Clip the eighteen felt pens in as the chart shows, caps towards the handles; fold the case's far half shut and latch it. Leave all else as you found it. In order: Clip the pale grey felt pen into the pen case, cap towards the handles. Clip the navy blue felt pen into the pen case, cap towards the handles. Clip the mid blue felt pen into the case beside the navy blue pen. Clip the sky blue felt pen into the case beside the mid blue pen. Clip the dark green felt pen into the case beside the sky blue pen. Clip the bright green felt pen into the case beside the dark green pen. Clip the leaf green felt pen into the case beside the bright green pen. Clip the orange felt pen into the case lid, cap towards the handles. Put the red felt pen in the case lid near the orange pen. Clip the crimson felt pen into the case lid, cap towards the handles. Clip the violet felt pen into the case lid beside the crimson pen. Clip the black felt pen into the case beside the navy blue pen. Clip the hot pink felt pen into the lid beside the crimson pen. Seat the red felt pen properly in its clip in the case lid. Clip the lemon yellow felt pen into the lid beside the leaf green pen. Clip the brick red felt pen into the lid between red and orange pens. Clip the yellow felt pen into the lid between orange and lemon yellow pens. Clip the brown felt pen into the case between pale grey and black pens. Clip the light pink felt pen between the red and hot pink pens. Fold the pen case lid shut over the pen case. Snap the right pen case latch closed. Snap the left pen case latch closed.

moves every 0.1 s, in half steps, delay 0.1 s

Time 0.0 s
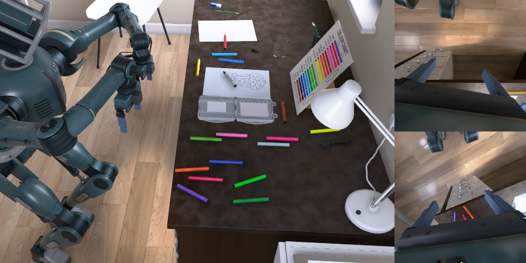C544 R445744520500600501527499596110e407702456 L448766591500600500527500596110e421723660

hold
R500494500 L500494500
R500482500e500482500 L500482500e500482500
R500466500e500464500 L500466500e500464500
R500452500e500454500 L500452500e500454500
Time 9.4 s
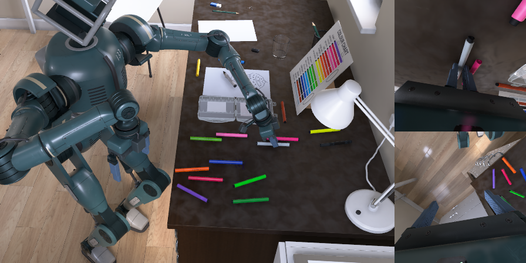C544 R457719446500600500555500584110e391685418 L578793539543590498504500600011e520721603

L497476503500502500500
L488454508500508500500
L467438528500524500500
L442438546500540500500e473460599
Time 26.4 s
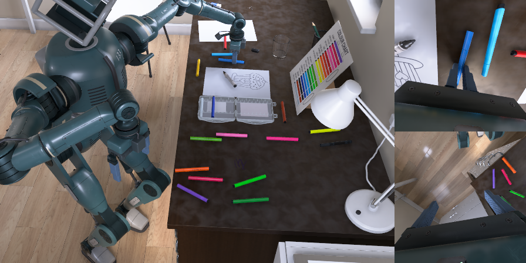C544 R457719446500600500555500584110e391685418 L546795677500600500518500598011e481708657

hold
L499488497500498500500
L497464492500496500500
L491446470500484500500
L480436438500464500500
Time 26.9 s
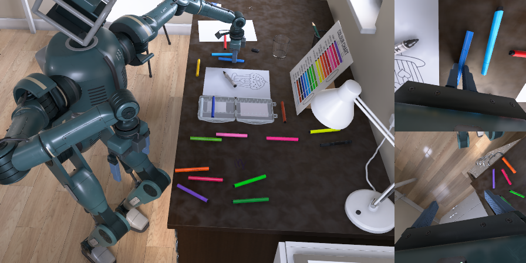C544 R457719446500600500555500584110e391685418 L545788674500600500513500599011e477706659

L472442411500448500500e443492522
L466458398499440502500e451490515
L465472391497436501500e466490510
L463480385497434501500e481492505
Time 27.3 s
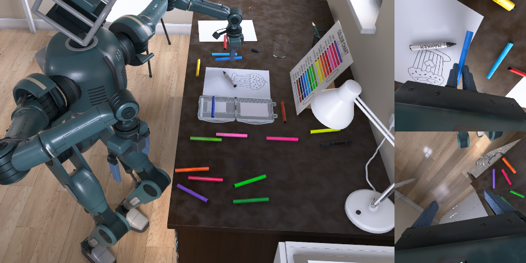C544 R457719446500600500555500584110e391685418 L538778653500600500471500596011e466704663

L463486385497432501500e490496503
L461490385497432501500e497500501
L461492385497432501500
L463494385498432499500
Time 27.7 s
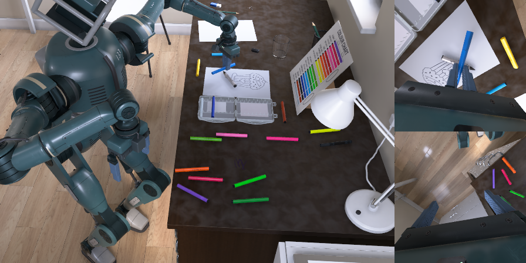C544 R457719446500600500554500584110e391685418 L531775632500600500434500575011e465703663

L461498383498432499500
L463502383497432501500
L465508391499436502500e550512484
L468512403499444502500
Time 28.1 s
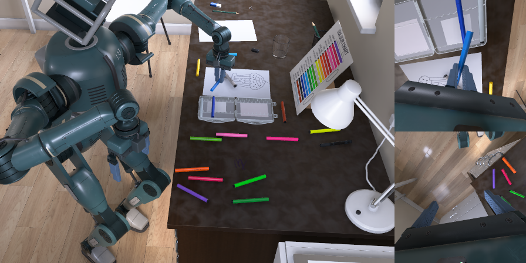C544 R457719446500600500555500584110e391685418 L523775608500600500406500535011e474704660

L475516425497454501500
L483522452498468499500
L489520474500482500500
L496510488
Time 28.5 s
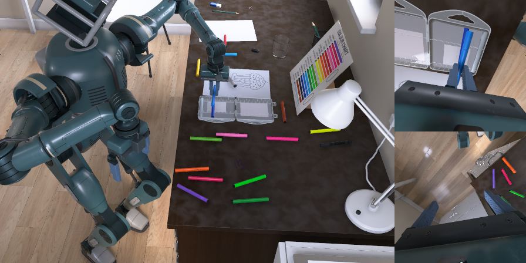C544 R457719446500600500554500584110e391685418 L518779594500600500400500505011e481706657

hold
hold
hold
L503516503
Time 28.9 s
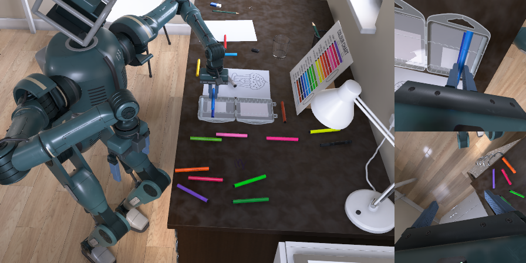C544 R457719446500600500554500584110e391685418 L518779593500600500400500505011e482706656

L504534506
L502540505
L503534503
L500526500
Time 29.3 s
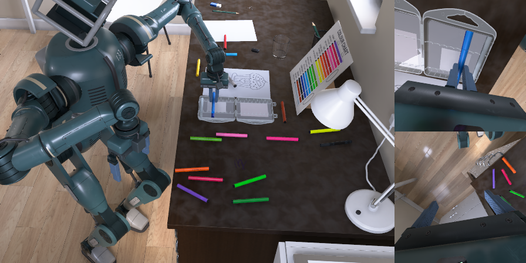C544 R457719446500600500555500584110e391685418 L518787594499600500400500505011e484706655

L500520500
L500518500
L500516500
L500510500
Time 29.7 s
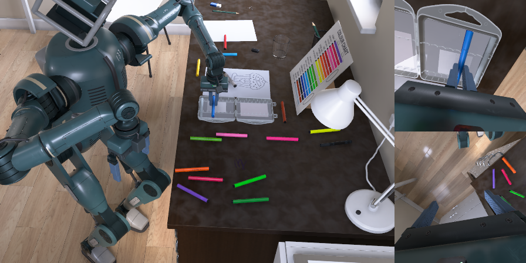C544 R457719446500600500555500584110e391685418 L518790594500600500400500505011e485707655

L500510500498502499500
hold
hold
L500502500
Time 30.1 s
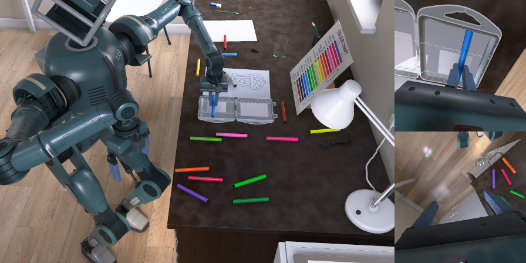C544 R457719446500600500555500584110e391685418 L518790594500600499400500505011e485706655

L500494500
L504488500
L509484499
L515490500
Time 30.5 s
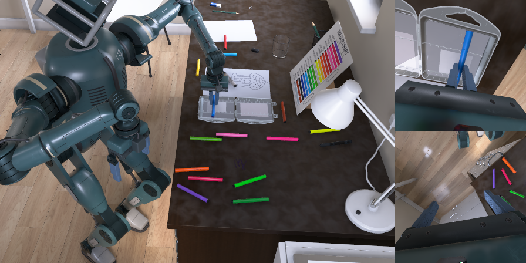C544 R457719446500600500555500584110e391686418 L520787594500600499400500506011e484706655

L520498499
L516506498
L509510499
L502512501
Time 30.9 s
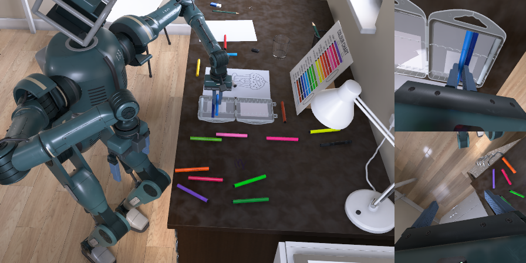C544 R457719446500600500555500584110e391685418 L522788593500600499400500506011e486707654

L502508501
hold
hold
hold
L500500500500500500516
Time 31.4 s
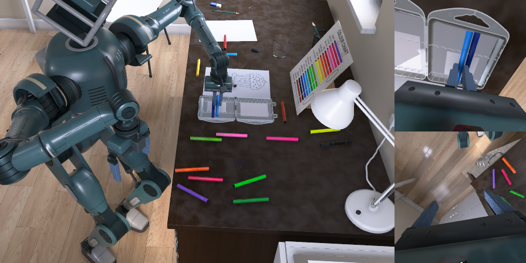C544 R457719446500600500555500584110e391685418 L522790594500600499400500506011e486707654

hold
hold
hold
L498488504
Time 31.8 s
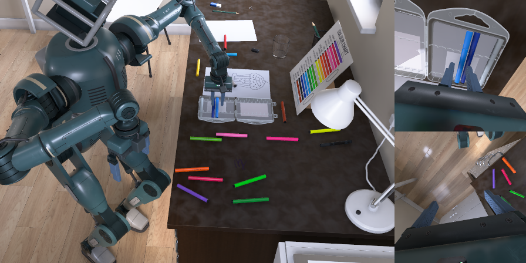C544 R457719446500600500555500584110e391685418 L522790594500600499400500506027e486707654

L501466509500504500500
L504448532500514500500
L508442566500528500500e443490529
L512452593500540500500e425492534
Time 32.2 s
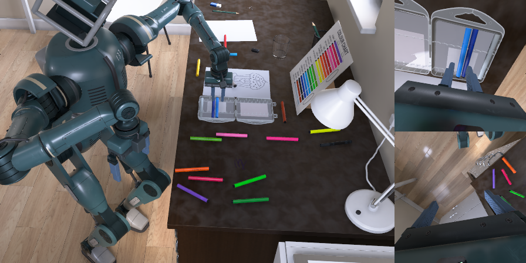C544 R457719446500600500555500584110e391685418 L523782598500600499401500513027e478705658

L513468607500548500500
L512482613502552501500
L513490617502552501500
L514494618502552501500
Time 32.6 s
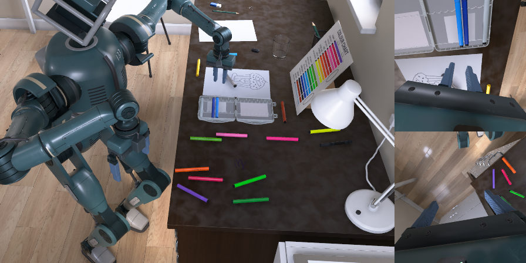C544 R457719446500600500555500584110e391685418 L526775624500600499413500550027e464703663

L515496616503554499500e462498508
L514498614503554499500e472504506
L514502614500552500500
L513506616500552500500
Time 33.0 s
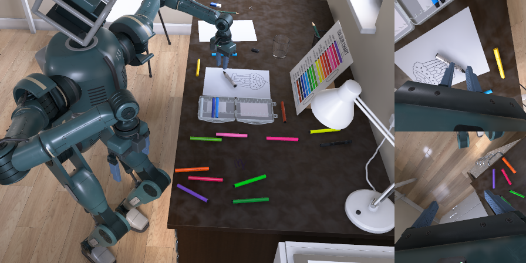C544 R457719446500600500555500584110e391685418 L529775646500600499435501576027e458702664

L513508616502554501500
L514510614503554499500
L512516613503552499500e520514498
L511520606502548501500e528516494
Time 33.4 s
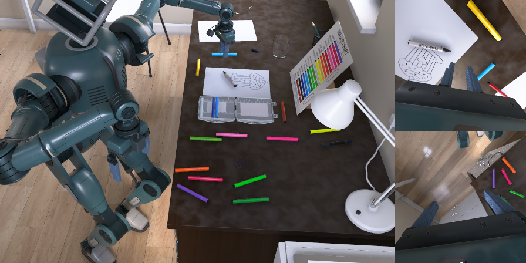C544 R457719446500600500555500584110e391685418 L532777670500600499468501595027e460704664

L512522593502544501500e537520494
L510524571502534501500e536514491
L506526548503524499500
L505520526503514499500
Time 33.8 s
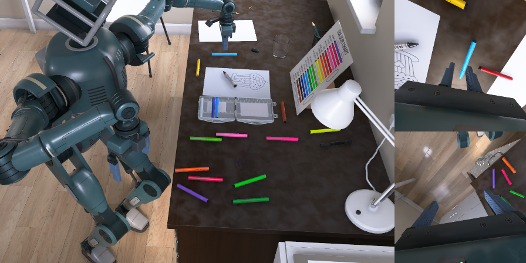C544 R457719446500600500555500584110e391685418 L534782688499600499496501600027e468707662

L503510510
hold
hold
L491516501500498500500
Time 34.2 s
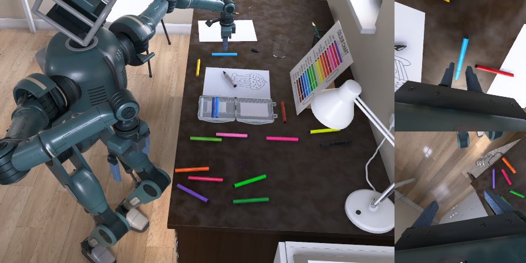C544 R457719446500600500555500584110e391685418 L535784691500600500500500600027e469707662

L484532502
L482542501
L487542501
L494532500
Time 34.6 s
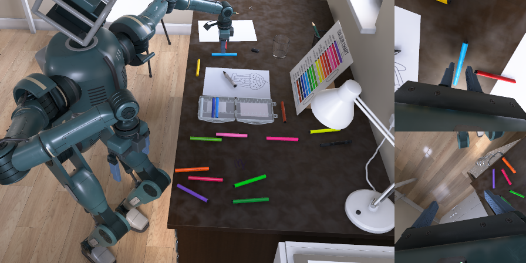C544 R457719446500600500555500584110e391685418 L531792691500600500499500600027e468708662

L498518499
L500508500
hold
L500500500
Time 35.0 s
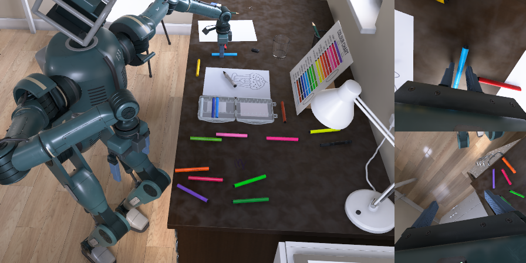C544 R457719446500600500555500584110e391685418 L531795691500600500499500600027e469709662

hold
L500500500500500500480
hold
hold
hold
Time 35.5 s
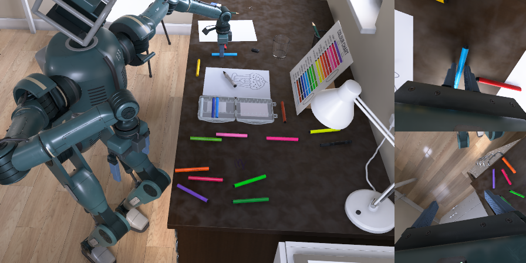C544 R457719446500600500555500584110e391685418 L531795691500600500499500600012e469709662

hold
hold
L500496500
L500478494500502500500
L499456482500508500500
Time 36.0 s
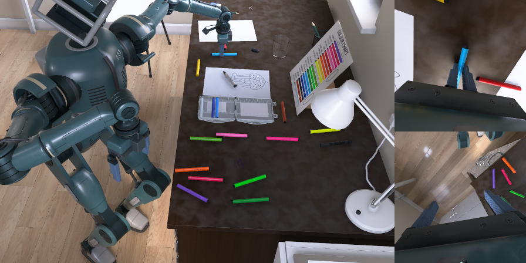C544 R457719446500600500555500584110e391685418 L531793690500600500500500600012e468708662

L496442453499522502500
L493438422499536502500
L491450401500546500500
L491464390498552499500e463490506
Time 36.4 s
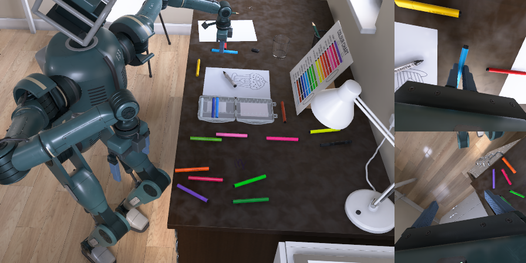C544 R457719446500600500555500584110e391685418 L530780676500600500523500597012e459703664

L492476387497554501500e477498504
L493482385497556501500
L491486384499556502500
L489488383499556502500
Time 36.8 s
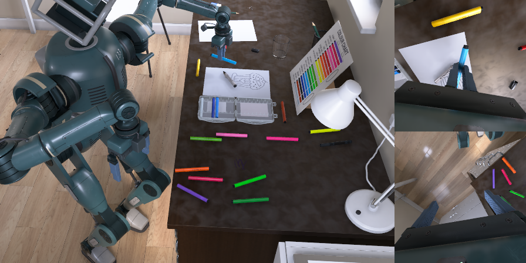C544 R457719446500600500555500584110e391685418 L527776651500600500560500580012e456702665

L491490384497554501500
L492492382497554501500e530506495
L492496382498556499500e535510495
L492498382498556499500e548510489
